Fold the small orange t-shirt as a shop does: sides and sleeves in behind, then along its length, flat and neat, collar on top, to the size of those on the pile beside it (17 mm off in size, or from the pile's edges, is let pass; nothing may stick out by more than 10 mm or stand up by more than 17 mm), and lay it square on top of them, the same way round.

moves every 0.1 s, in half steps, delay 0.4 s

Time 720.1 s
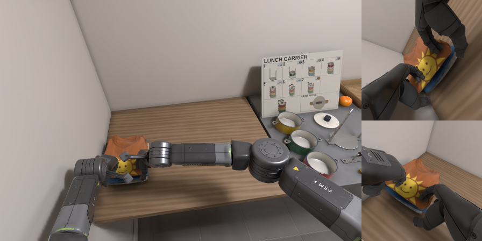C544 R456670361470593481473511596047t515516624i524578625m506578625r490540566l479539559e557619336 L426671357472596498489495401046t515484625i524422625m507423625r490460566l479460560e450605260

R509498499 L508498497
R509498499 L508498497i499500500
R509498499 L510498496i500501500
R508498497 L510496496
R508498497m501501500 L510498496
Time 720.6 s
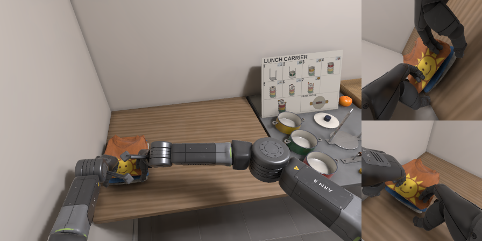C544 R456670361470593481473511596047t515516624i524578625m506578625r490540566l479539559e557619336 L426671357472596498489495401046t515484625i524422625m507423625r490460566l479460560e450604260

L507498496
R506498499
L505496497
R504498500m499500499
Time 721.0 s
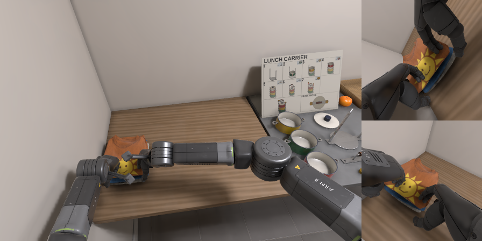C544 R457670362470593481473511596046t515516624i524578625m506577626r490540566l479539559e558619337 L427671357472596498489495401046t515484625i523423625m507423625r490460566l479460560e450603260

hold
hold
hold
hold
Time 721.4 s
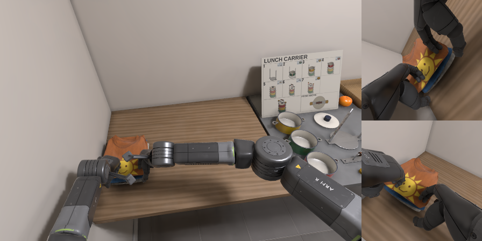C544 R458670361470593481473511596047t515516624i524578625m507577626r490540566l479539559e559619338 L428671356472596498489495401046t515484625i524423625m507423625r490460566l479460560e450603259

hold
Rm500500501
hold
hold
Rm500501500
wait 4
R503492498 L502492499
R503488498 L502486499
R502480499 L503478498
R502476499 L503476498
R502472499 L503472498
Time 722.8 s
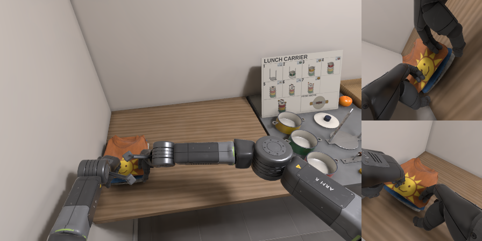C544 R458670361470593481473511596047t515516624i524578625m506578625r490540566l479539559e559619338 L428671356472596498489495401046t515484625i524423625m507423625r490460566l479460560e450603259

R502470499 L502470499
R502466499m500499500 L502464499
R501466497 L499464498
R498466497 L496462498
